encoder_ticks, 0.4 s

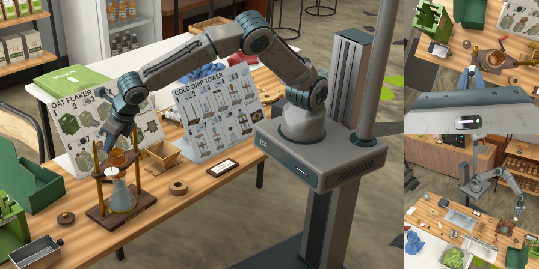R joints -13 42 -27 78 -1 46 50, 713 -115 322, 25 -34 -91, -82 -58 -1, 12. Torso joints 609. Base. Camera 1141 1081 1119, -45 -72 -52, -85 53 0
1901,2523,1736,2937,2042,2571,2615,12,609,0,0,2048

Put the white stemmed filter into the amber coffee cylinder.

1935,2458,1701,2997,2037,2583,2611,0,609,0,0,2048
